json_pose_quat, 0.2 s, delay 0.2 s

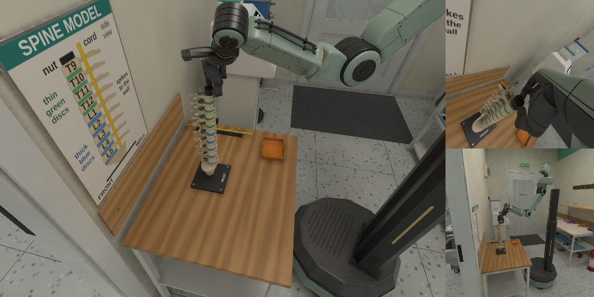R 587 383 416, 1 0 -100, 77 -64 1, 7, tips 15 38 128, 24 74 129, 8 54 76, -13 51 68. Base. Camera 164 888 825, 43 -56 -71, -80 -60 -1
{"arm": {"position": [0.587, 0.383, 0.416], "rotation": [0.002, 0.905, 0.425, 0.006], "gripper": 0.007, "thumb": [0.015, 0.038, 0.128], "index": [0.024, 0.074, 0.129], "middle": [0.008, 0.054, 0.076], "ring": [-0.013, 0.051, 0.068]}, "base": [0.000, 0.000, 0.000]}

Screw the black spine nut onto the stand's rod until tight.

{"arm": {"position": [0.590, 0.390, 0.416], "rotation": [0.003, 0.905, 0.426, 0.005], "gripper": 0.008, "thumb": [0.014, 0.037, 0.128], "index": [0.024, 0.075, 0.129], "middle": [0.008, 0.053, 0.076], "ring": [-0.013, 0.050, 0.068]}, "base": [0.000, 0.000, 0.001]}
